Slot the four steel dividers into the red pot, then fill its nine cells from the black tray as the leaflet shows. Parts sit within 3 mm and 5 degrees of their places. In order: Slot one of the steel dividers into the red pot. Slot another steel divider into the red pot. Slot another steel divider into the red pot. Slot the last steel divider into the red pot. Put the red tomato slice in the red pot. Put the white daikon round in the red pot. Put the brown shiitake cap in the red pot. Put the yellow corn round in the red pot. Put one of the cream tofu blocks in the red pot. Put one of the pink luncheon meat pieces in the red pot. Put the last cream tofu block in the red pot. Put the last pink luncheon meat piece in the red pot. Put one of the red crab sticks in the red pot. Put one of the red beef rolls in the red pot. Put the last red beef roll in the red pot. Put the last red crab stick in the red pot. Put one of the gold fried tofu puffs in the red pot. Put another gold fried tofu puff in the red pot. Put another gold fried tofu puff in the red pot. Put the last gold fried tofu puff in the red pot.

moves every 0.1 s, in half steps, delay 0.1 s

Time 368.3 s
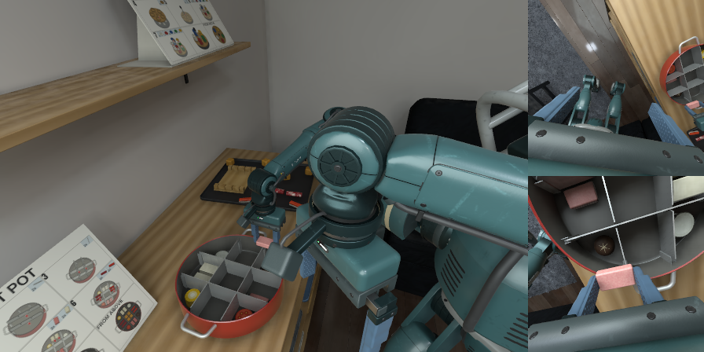C531 R487658401499600500409499542054e540593451 L512584303500600500456500590110e577542267

R487506413500496500500e434662459
R488502428e446608452
R494502449500496500500e463564460
R498502476
hold
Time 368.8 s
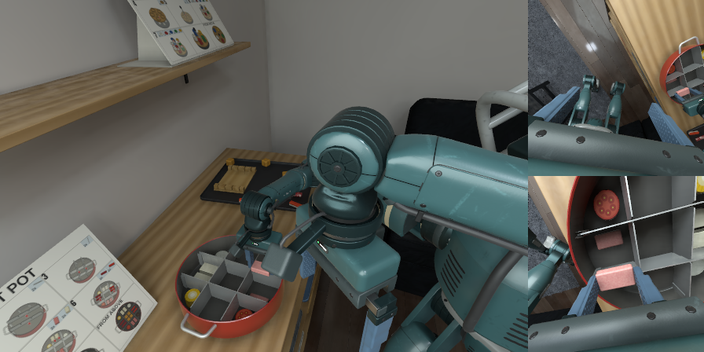C531 R484658382499600500408499539054e528620442 L512584303500600500456500590110e577543267

R500500500
hold
R500502500
R500520500
R502538501
R502550501
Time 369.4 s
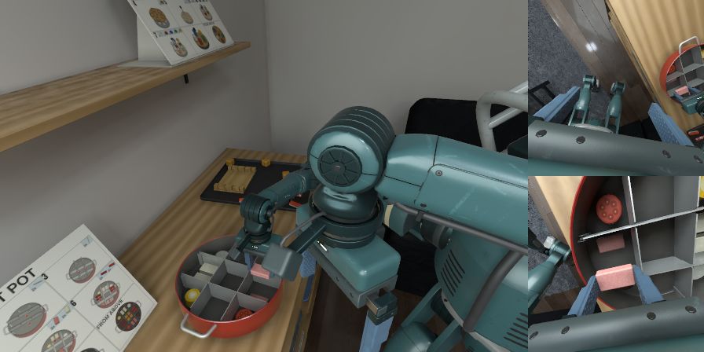C531 R484661381499600500408499539054e528621442 L512584303500600500456500590110e577543267

R499554502
R500554500
R500554500
R498546499
R500534500
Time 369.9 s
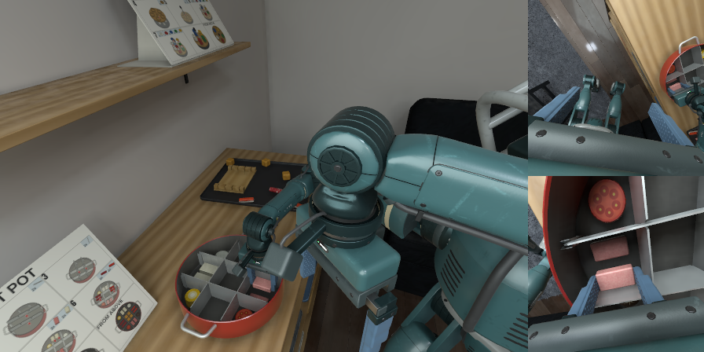C531 R484676382499600500408499539054e530623442 L512584303500600500456500590110e577543267

R500516500
R500504500
hold
hold
R500500500498500499504
hold
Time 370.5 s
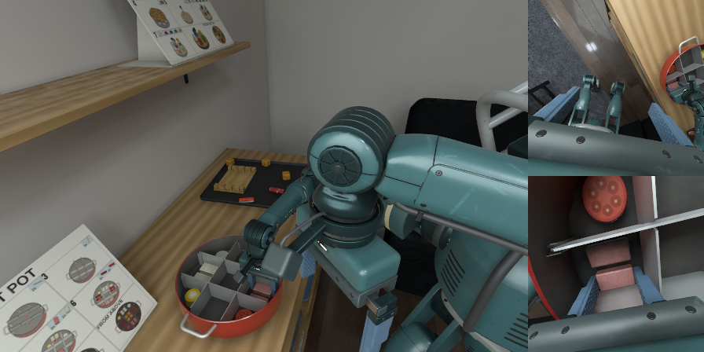C531 R485679382499600499408500539058e530624442 L512584303500600500456500590110e577543267

R500488500
R500464500
R500440500502500501500
R500424500
R501422504500504500500
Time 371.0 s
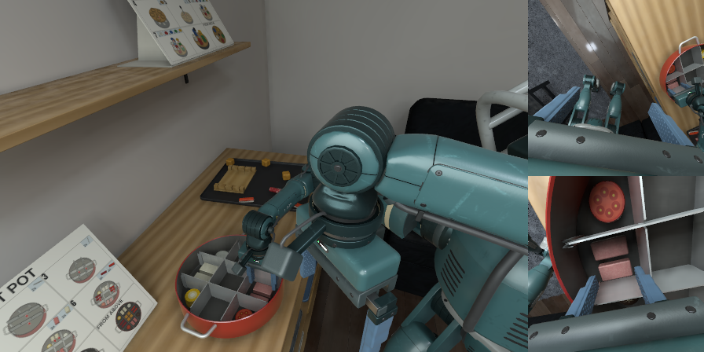C531 R484667382499600500408499539058e529621443 L512584303500600500456500590110e577543267

R503436516500508500500
R509454530502516501500
R516466547503524499500
R517476561501532498500
R520486566501536498500
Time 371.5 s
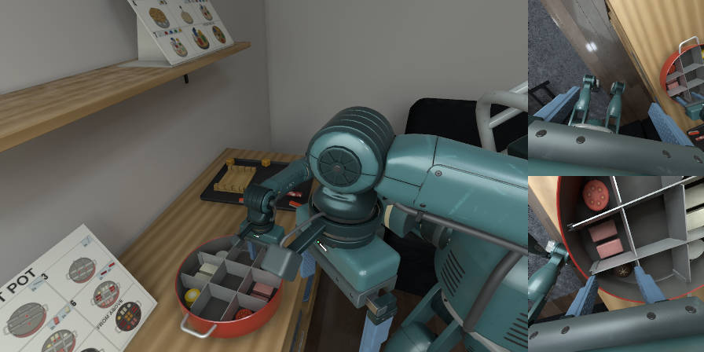C531 R487655392499600501416499555058e535605449 L512584304500600500456500590110e577543267

R519492568503536499500
R519498568502536501500
R519500570500536500500
R521502570501536498500
R521504570501536498500
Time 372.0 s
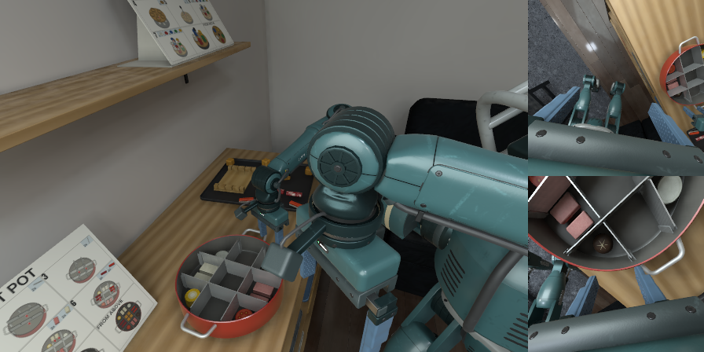C531 R493655410501600502439499579058e550578452 L512584303500600500456500590110e577543267

R521506570501536498500
R521506568503536499500
R521506568503536499500
R521506568501536498500
R521504568501536498500
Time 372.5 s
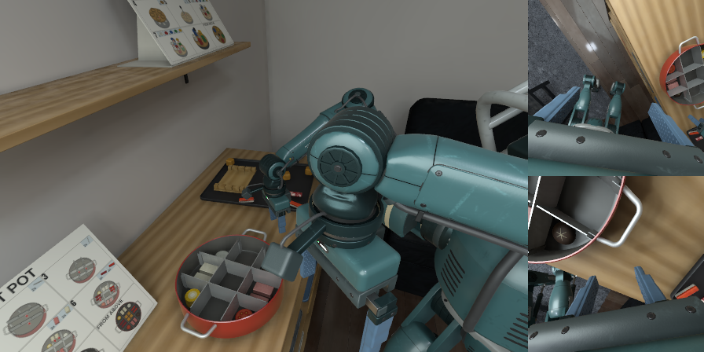C531 R498657429503600501470500595058e561569451 L512584303500600500456500590110e577543267

R521504568501536498500
R521506568501536498500
R521506568501536498500
R519506568501536498500
R521506568501536498500
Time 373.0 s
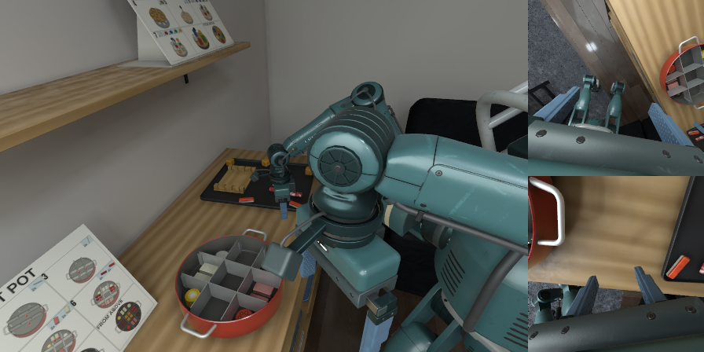C531 R504658448506600500504500600058e566565450 L512584303500600500456500590110e577543267

R521504568501534498500
R519504568500536500500
R519506568500536500500
R521506568501536498500
R521506568499536497500
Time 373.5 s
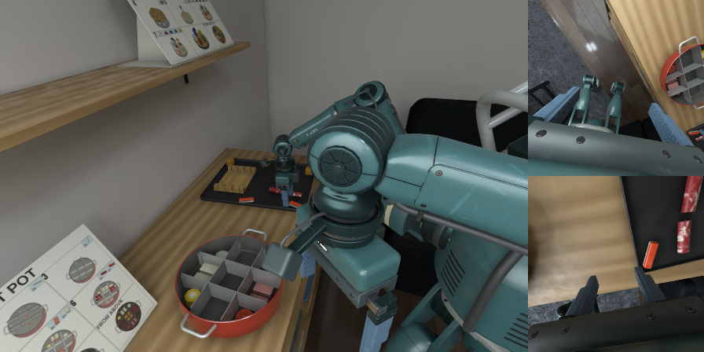C531 R510660466506600498536500593058e569566450 L512584303500600500456500590110e577543267

R520506566499534497500
R517504561501532498500
R515504549500528500500
R511502535500520500500
R506502521500510500500
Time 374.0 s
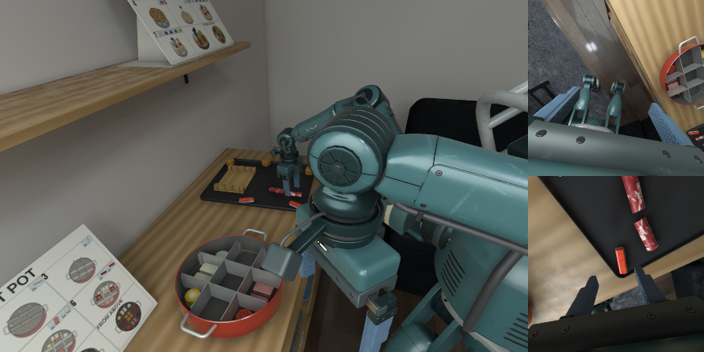C531 R514661481507600495560500580058e568569452 L512584304500600500456500590110e577543267

hold
R499500502
hold
R500500500
R500506500500500500469
R502518501
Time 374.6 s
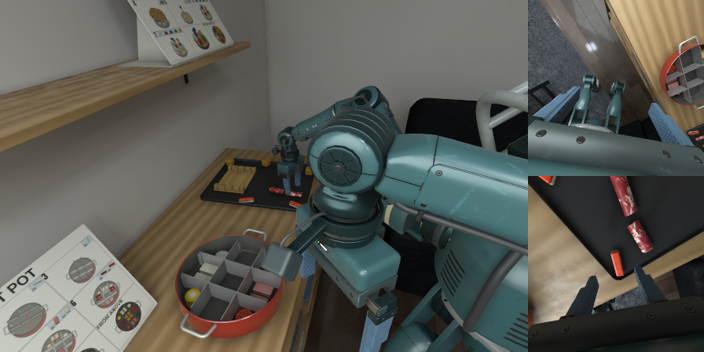C531 R514662482507600495561500579056e568569452 L512584303500600500456500590110e577543267

R502526501
R502528501
R499528502
R499532502
R501538503
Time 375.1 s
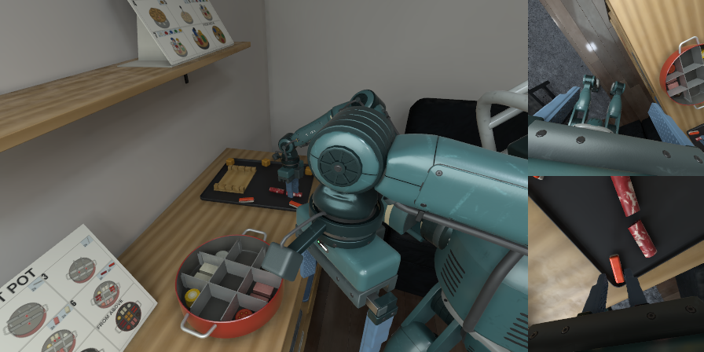C531 R515669482507600494561500579027e566573453 L512584303500600500456500590110e577543267

R500544500
R500546500
R500540500
R500526500
hold
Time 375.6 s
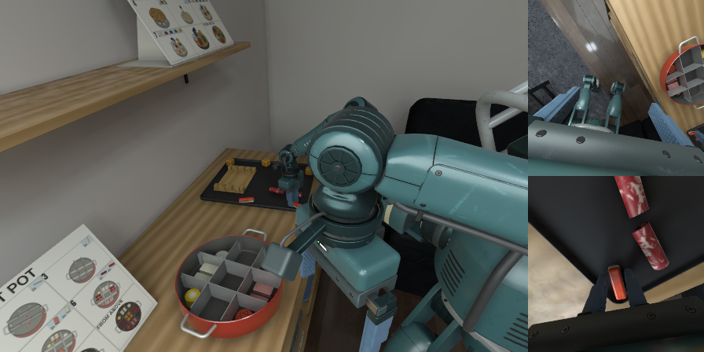C531 R515680482507600494561500579027e562578455 L512584304500600500456500590110e577543267

R500502500
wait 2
R500500500501500498497
hold
R500500500500500500497
hold
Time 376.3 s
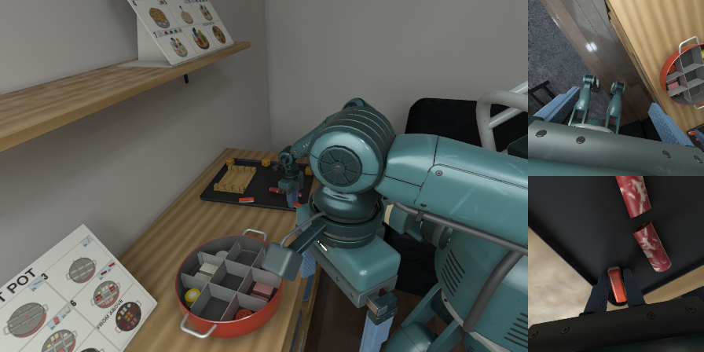C531 R515680482507600495561500579022e561578455 L512584303500600500456500590110e577543267

R500500500500500500497
hold
R500500500500500500497
hold
hold
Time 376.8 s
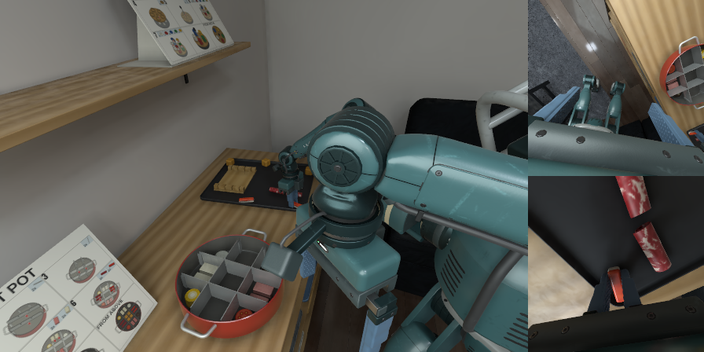C531 R515680482507600495561500579018e561578455 L512584303500600500456500590110e577543267

R500500500500500500497
R500486500
R500462500
R501436498e527472494
R496420492500496500500
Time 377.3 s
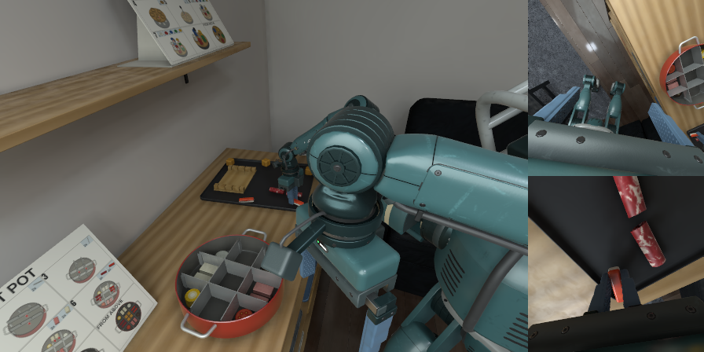C531 R515673482507600495561500579017e565574454 L512584304500600500456500590110e577542267

R491418482500488500500
R483430469500478500500
R477450456500470500500
R473466449500466500500
R472480444500464500500
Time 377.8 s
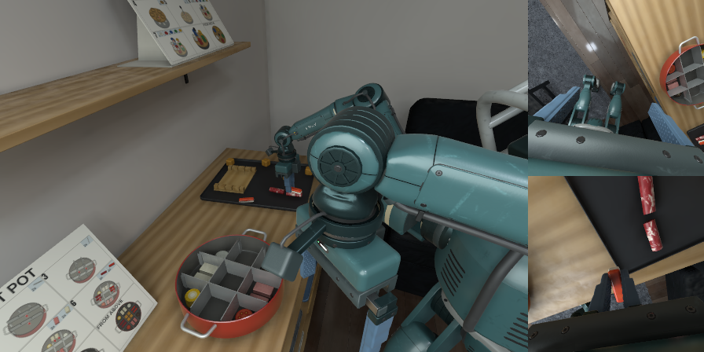C531 R510656473508600497543499590017e568566451 L512584303500600500456500590110e577542267

R470490444498464499500
R470494444498464499500
R472500444500464500500
R472502444500464500500
R470504445500462500500
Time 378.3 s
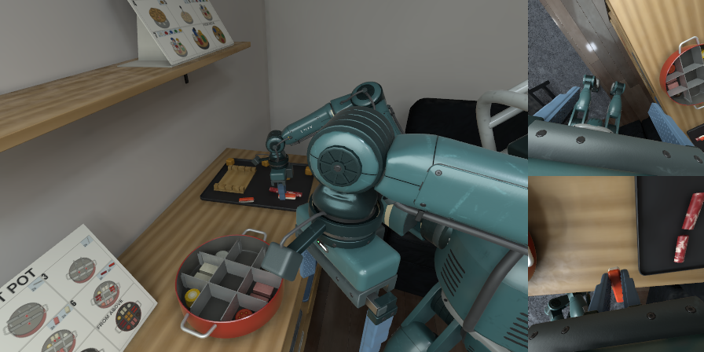C531 R502654458508600500510499599017e565566450 L512584303500600500456500590110e577542267

R470506445500464500500
R470506444498464499500e479520506
R472504444498464499500e479520506
R470504444499464502500e475522504
R470506444500464500500
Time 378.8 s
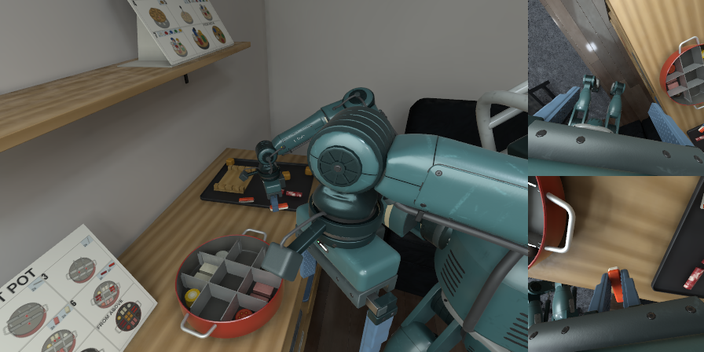C531 R494656443508600502476500597017e559571451 L512584304500600500456500590110e577543267

R470506444500462500500
R470504444500462500500
R472504446500464500500
R472504446498464499500
R470506444497464501500
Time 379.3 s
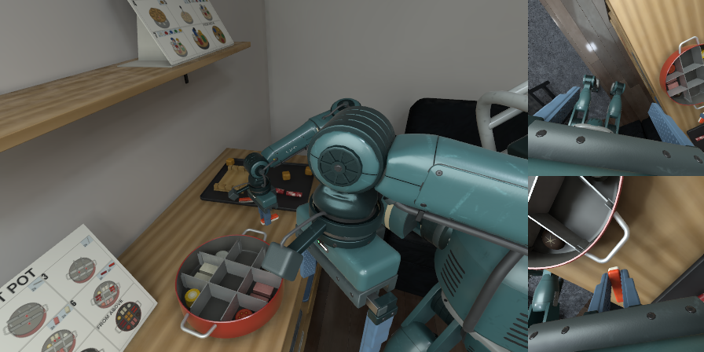C531 R486657428507600505444500583017e549579452 L512584303500600500456500590110e577543268

R470506444499464502500
R470506444500464500500
R470506444500464500500
R470506445500464500500
R472506446500464500500
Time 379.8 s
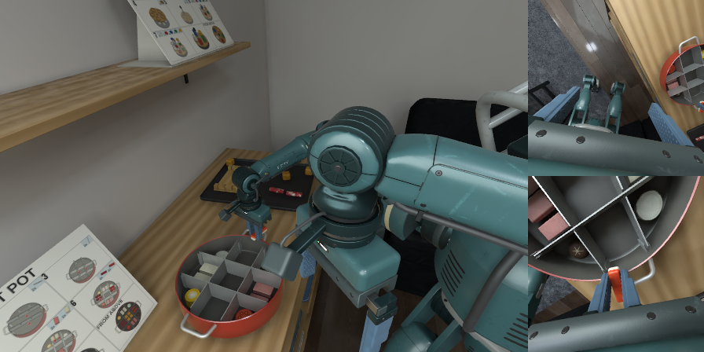C531 R478658412504600506419499559017e538598451 L512584303500600500456500590110e577543268

R475506449500466500500e458604473
R479504457500472500500e465574471
R483502469500480500500e476546477
R491502484500490500500
R496500494500496500500
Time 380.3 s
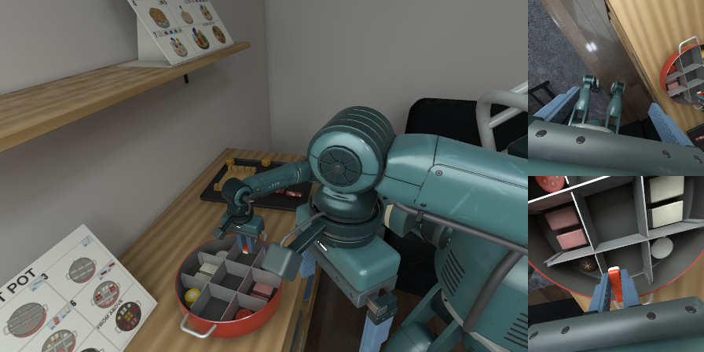C531 R473659402502600507408499540017e530616445 L512584303500600500456500590110e577542267

hold
hold
hold
R501520498
R501538498
R500550500
